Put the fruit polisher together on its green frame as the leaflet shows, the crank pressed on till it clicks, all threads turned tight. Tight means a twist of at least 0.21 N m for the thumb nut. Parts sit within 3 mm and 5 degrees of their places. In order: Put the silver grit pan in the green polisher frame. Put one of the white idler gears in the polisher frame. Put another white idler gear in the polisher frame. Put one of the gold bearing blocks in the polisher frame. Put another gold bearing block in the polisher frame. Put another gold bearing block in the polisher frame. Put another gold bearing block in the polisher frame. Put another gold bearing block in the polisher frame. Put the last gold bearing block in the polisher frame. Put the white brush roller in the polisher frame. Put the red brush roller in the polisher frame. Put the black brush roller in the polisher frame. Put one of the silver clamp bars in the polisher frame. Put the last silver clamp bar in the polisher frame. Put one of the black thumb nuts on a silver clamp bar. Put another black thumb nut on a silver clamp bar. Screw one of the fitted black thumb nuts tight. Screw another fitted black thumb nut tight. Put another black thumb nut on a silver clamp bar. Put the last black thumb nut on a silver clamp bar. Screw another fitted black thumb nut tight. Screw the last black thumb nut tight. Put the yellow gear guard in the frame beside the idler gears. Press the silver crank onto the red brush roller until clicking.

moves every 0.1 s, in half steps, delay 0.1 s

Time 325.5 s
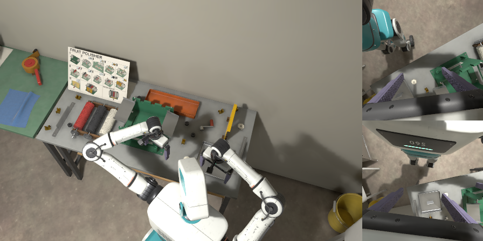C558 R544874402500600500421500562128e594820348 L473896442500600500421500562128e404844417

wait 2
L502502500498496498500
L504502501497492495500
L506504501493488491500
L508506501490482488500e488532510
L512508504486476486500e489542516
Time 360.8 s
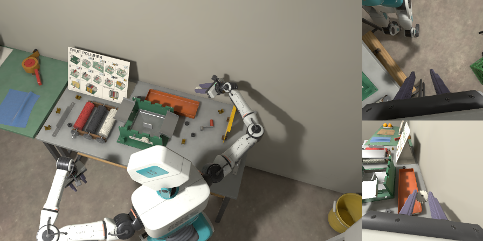C558 R532913558438564545559500581038e600873457 L376910399500600500431500427050e368856326

hold
hold
hold
R489484492505498495500
R477470482508494487500
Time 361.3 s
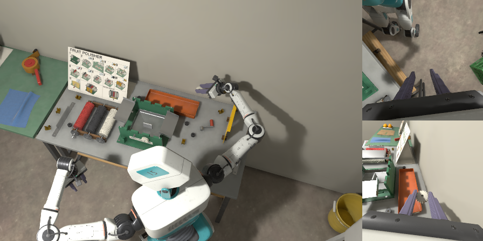C558 R533913558438564546559500581038e600873457 L377909399500600500431500427050e368856326

R462474469513488480500
R450490461516486476500
R446500457516484474500
R444500456517482472500
R442502456517482472500
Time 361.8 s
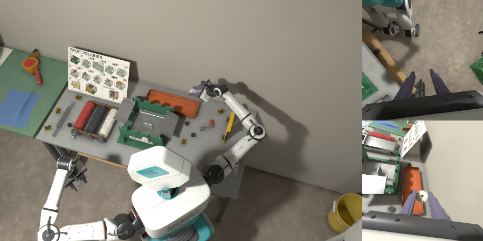C558 R521908548447570548546476585038e601872456 L377909399500600500431500427050e368856326

R442504456515482472500
R444504456515482470500
R446504457515482470500e475466518
R444506456513482472500e470466521
R444504456513480472500e462462524
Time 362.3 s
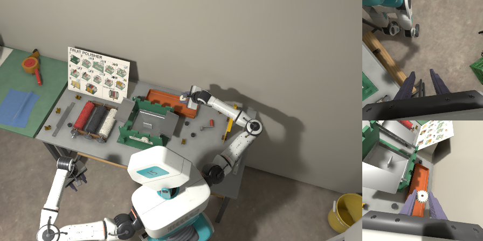C558 R504909535460576552519452586038e595865461 L377909399500600500431500427050e368856326

R444506456513480470500e457462525
R444504456513480470500e451462526
R445506454511482471500e441458527
R444506456509482471500e435454524
R446504457509480471500
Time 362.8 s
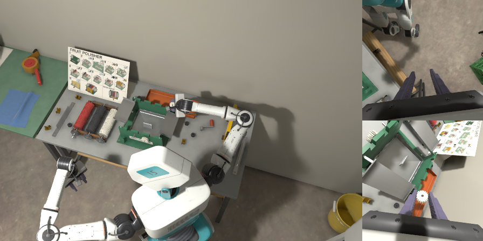C558 R488911523472579554489441580038e580853468 L377909399500600500431500427050e368856326

R446504457509480469500
R444504456509480469500
R442504456507480471500
R444504456505480470500
R447504455505480468500e407462499
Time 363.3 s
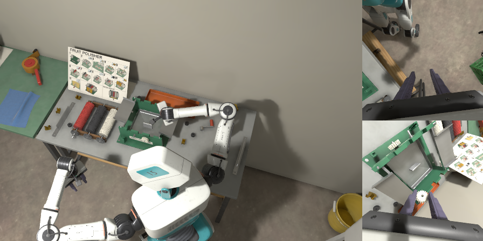C558 R475912512484581556460442571038e562845471 L377909399500600500431500427050e368856326

R444504456507478469500e404466492
R444504456505480470500e404476490
R445506454503480470500
R444504456503480470500
R446506457503480470500
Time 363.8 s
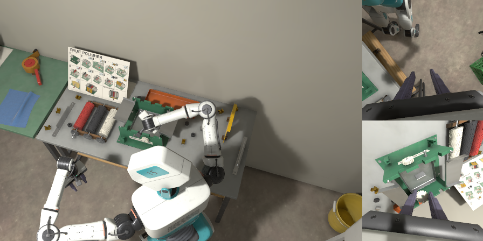C558 R460913500497581558432456558038e536837469 L377909399500600500431500427050e368856326

R444508456503480470500
R444510456501480468500
R444514456501480468500
R444520456501480470500
R446526457499480469500
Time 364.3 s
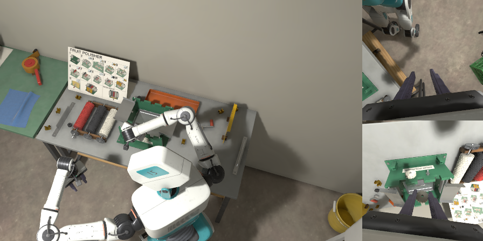C558 R443917487512579560411481541038e505840460 L377909399500600500431500427050e368856326

R450538459499480471500
R455554464498484475500
R471566477499490484500
R487570492
R496562499
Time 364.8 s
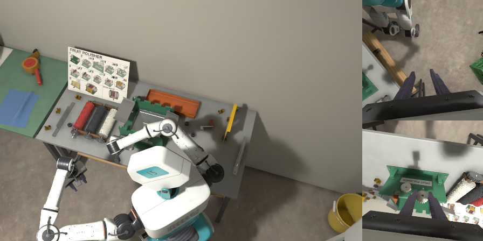C558 R434930479520577561405500531038e490850452 L376909399500600500431500427050e368856326

R500546500500498502500
R500524498
R500508500
hold
hold
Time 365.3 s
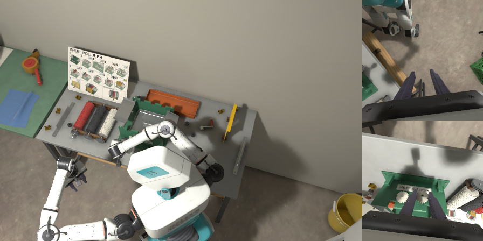C558 R434938479519577561405499530038e487855453 L377909399500600500431500427050e368856326

hold
R501500504
R505500509
R504500511
R504500511
R504500511
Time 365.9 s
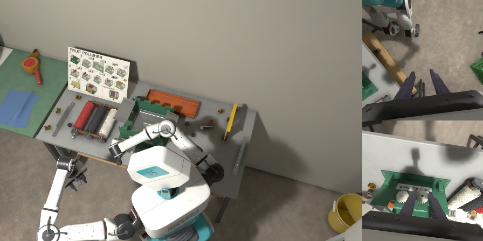C558 R434938480519577561405499530038e488855454 L377909399500600500431500427050e368856326

R504500511
R504500511
R504500511
R504500511
R502500511
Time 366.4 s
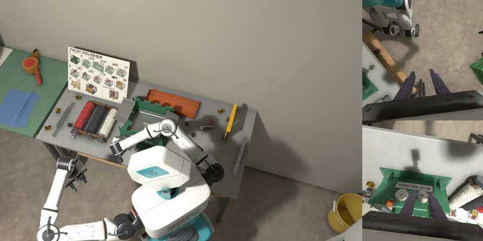C558 R435938483519577561405499530038e490855455 L377909399500600500431500427050e368856326

R504500511
R503500509500502500500
hold
hold
R500500500500500500500
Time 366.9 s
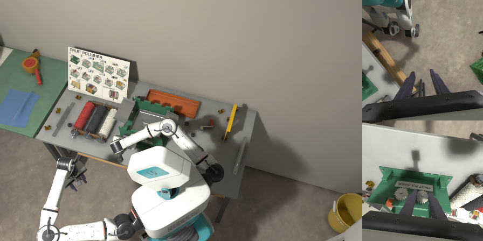C558 R436938485519577561405500530038e490855456 L377909399500600500431500427050e368856326

hold
hold
hold
R500500502500500500512
hold
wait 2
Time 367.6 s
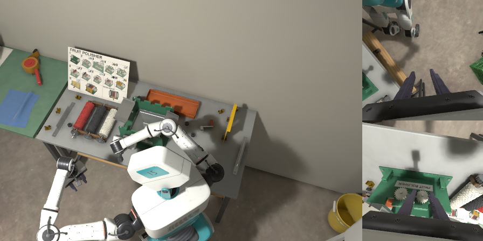C558 R436938485519577561405500530050e490855456 L377909399500600500431500427050e368856326

R500498498
R497478483
R493454470
R496434475
R506426489500502500500
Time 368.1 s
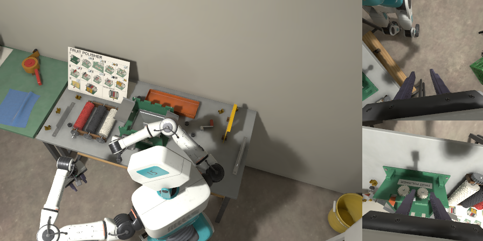C558 R435932481519577561405499530050e490853455 L377909399500600500431500427050e368856326

R529426509497506504500
R553432523495508507496
R573450534492510511500
R587470541490514513492
R592488544490514513500
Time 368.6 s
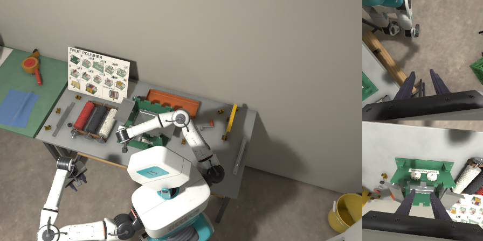C558 R448915486517581556407494536046e504841460 L377909399500600500431500427050e368856326

R594498544490514511496
R596508544490516511500e606498532
R596512544490516511495e607504526
R596518544488516510500e606514522
R594520544488516510500e605520517
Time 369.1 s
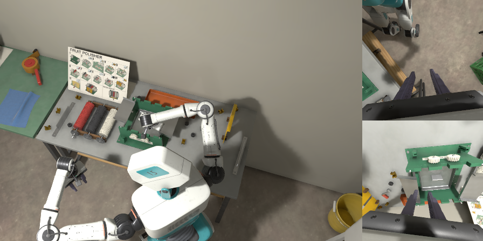C558 R476916499514588545415488551033e540840471 L377909399500600500431500427050e368856326

R594520544488516510500e604526509
R594518544490516511500e601530502
R594520544490516509500e596534496
R594520544489516508500e589536490
R594520544489516508500e581538487
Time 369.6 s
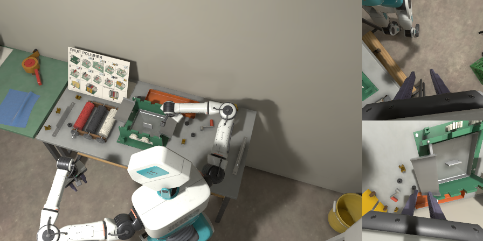C558 R502922511510594533425486564033e567849471 L377910399500600500431500427050e368856326

R594518544489516508500e574536484
R594518544489516508500e568544483
R594520542489516506500e559550483
R594520542489516506500
R594520544489516506500
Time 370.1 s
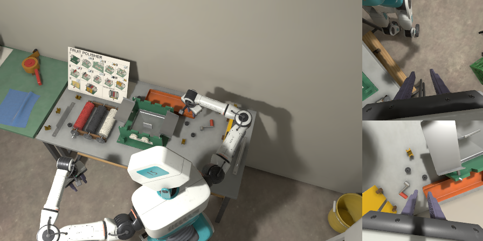C558 R525926522507597522435488575033e583858468 L377909399500600500431500427050e368856326

R594520544489518504500
R594522544489518504500
R592522544491516505500
R592526542489516504500
R589530541489516504500e493504505
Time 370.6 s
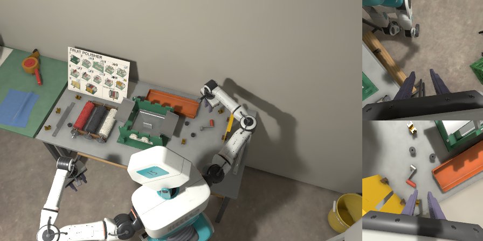C558 R551932534503599510449493585033e590866465 L377909399500600500431500427050e368856326

R585536540489516504500
R573538534491514503500
R560542528494510501500
R539542521498506500500
R522538512500504500500
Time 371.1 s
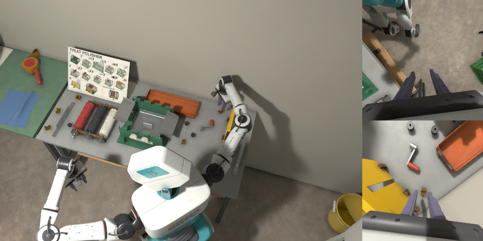C558 R572944544500600500460500592033e584869470 L377909399500600500431500427050e368856326

R509522506500502500500
R502508502
hold
hold
R500518502500498500500
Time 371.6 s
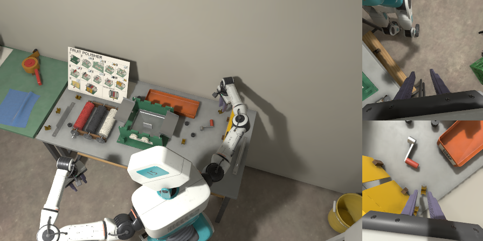C558 R573947544500600500461500592033e583871470 L377909399500600500431500427050e368856326

R497536504500496500500
R497542504
R498538502
R498532500
R500524500502500500467
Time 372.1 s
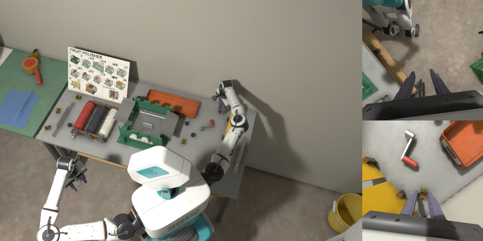C558 R572957545500600500459500591033e581874472 L377909399500600500431500427050e368856326

R500514500
R500506500500500500500
hold
hold
hold
